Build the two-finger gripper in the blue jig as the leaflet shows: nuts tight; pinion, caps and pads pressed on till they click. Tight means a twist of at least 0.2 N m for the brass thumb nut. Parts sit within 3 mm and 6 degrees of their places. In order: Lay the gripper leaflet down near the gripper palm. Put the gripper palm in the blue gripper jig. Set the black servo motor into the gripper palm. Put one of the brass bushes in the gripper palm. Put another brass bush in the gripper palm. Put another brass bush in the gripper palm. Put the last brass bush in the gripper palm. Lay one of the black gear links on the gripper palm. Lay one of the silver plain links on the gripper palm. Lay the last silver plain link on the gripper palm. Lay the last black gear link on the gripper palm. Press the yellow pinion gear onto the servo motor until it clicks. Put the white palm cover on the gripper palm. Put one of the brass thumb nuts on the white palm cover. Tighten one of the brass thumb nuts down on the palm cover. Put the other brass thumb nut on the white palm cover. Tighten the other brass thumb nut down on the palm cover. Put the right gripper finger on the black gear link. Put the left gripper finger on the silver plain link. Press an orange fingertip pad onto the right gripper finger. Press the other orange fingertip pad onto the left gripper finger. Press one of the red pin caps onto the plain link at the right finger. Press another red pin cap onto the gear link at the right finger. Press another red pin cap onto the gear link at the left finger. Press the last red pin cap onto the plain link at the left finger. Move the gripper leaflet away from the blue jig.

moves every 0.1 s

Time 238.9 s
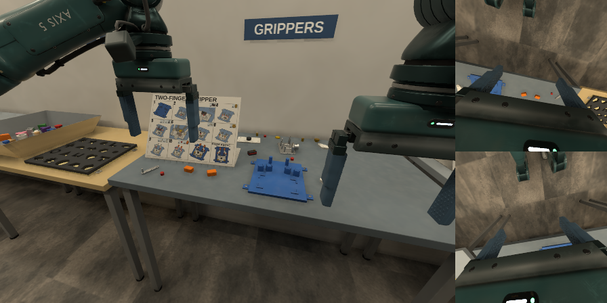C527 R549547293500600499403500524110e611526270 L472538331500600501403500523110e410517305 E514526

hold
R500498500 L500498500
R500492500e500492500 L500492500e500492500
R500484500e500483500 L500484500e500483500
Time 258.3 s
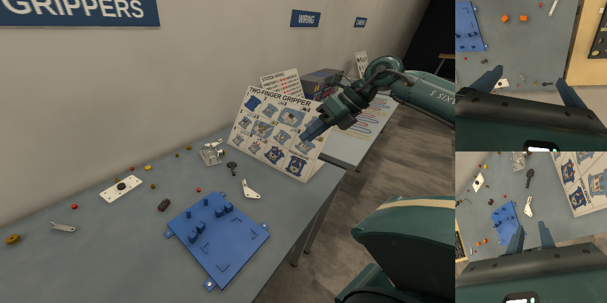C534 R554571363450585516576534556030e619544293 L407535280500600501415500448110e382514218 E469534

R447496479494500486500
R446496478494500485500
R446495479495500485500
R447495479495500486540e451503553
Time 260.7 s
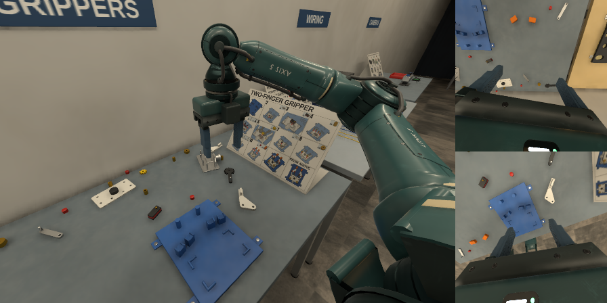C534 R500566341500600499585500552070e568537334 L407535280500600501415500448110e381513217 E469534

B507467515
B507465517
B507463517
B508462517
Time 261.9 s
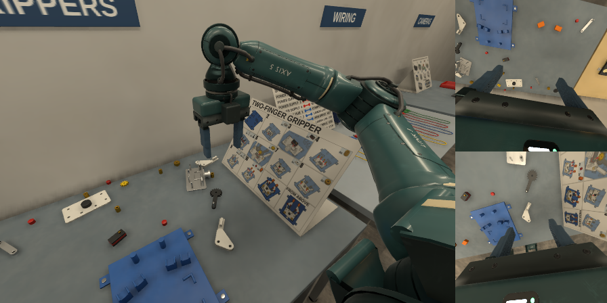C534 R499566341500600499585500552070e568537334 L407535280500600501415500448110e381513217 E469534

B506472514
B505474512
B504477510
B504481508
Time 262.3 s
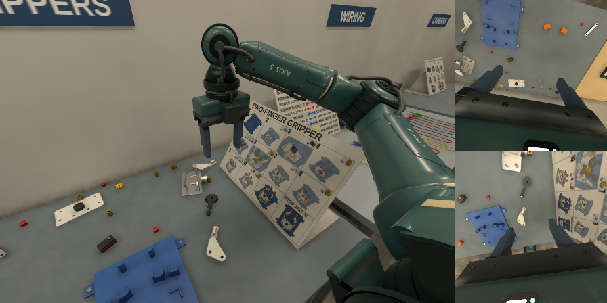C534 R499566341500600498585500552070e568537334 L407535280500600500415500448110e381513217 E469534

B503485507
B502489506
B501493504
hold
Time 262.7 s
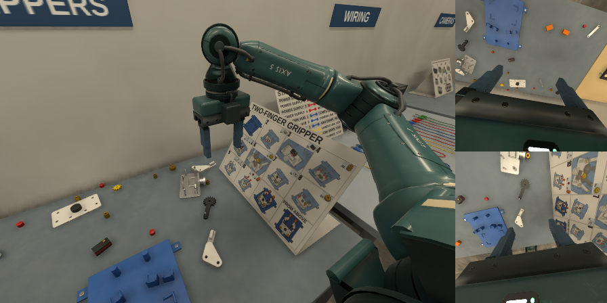C534 R499566341500600499585500552070e569537335 L407535280500600501415500448110e382513217 E469534

hold
hold
hold
hold
E506500
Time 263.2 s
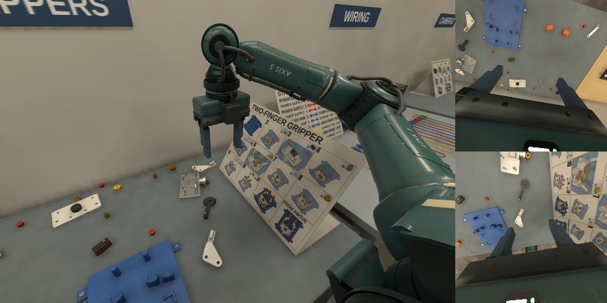C534 R499566341500600499585500552070e569537335 L407535280500600501415500448110e382513217 E469534

E527503
E559507
E594511
E621514
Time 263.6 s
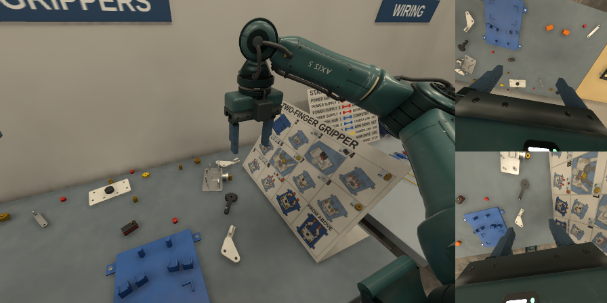C536 R522566340500600499594500535070e589536320 L420535298500600501406500466110e383513241 E481535

E636516
E637516
E623514
E594511
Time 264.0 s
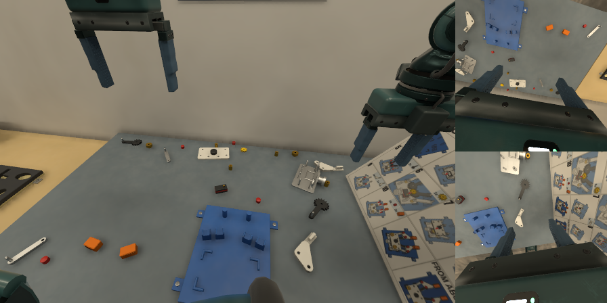C539 R579564311499600499598500478070e625535259 L471533332500600501402500522110e409511304 E513539

E557507
hold
hold
hold
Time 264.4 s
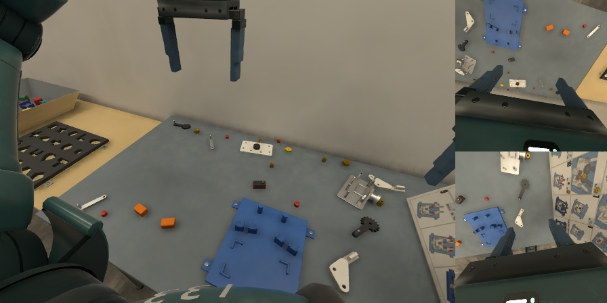C541 R594564295499600499592500460070e629534234 L492533336500600501409500541110e426511321 E525540

hold
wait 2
E498500
E481500
E454500
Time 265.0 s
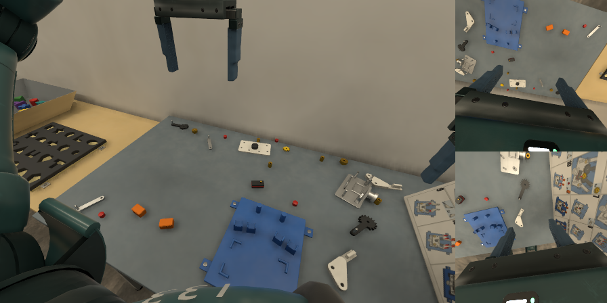C541 R592564298499600499593500463070e628534238 L488533335500600501407500538110e423511318 E523540

E427500
E416500
E428500
E455500
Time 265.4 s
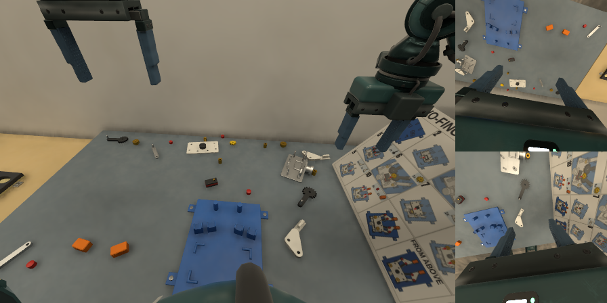C541 R568564321500600499600500491070e620534274 L458533327500600501400500509110e400511291 E506540

hold
hold
hold
hold
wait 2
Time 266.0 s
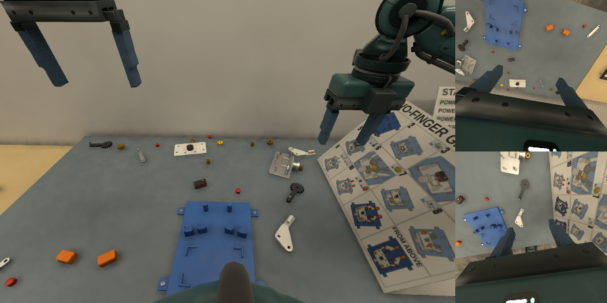C541 R561564325500600499600500498070e616534283 L451533323500600501400500502110e396511284 E502540

R499504504500493500500e499496500
R498508509500484500517e498494501
R496513515500472500500e495493504
R494518520500462500500e492498508
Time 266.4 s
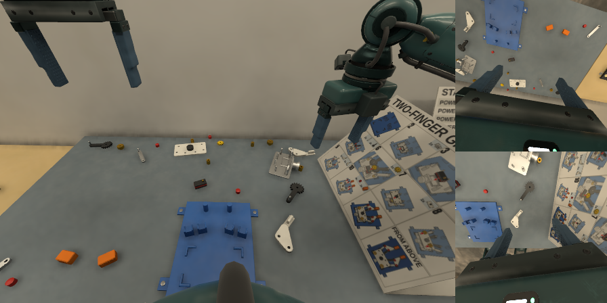C541 R560568330500600498596501528087e615532284 L451533323500600501400500502110e395511284 E502540

R494522523500456500500e489505512
R494523524500455501500
R494523524501454501500
R494523524501454501500
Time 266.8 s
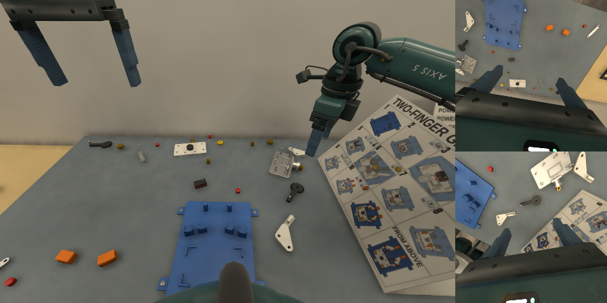C541 R557577340499600498558502581087e610535289 L451533323500600501400500502110e396511284 E502540

R493523524501454500500
R493523524500453500500
R493523524500453500500
R494522524501454501500
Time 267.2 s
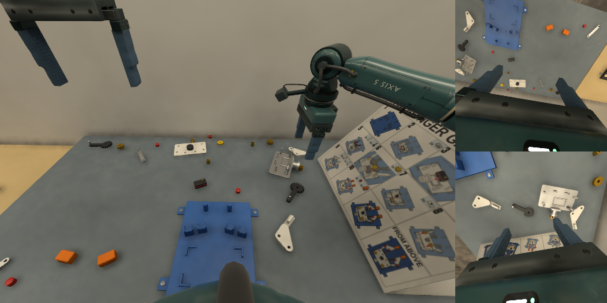C541 R554587351500600498493502600087e604540295 L451533323500600501400500502110e396511284 E502540

R494522524501454501500
R494523524501454500500
R493523524500454500500
R493524523500455501500
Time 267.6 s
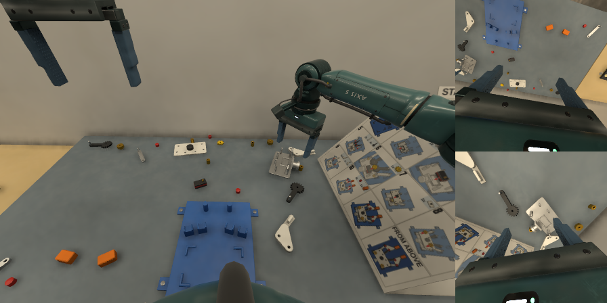C541 R551597361500600498432501573087e595545300 L451533323500600501400500502110e396511284 E502540

R494530521501460501500
R496536517501466500500
R498532510500479500500
R499523504500492500500
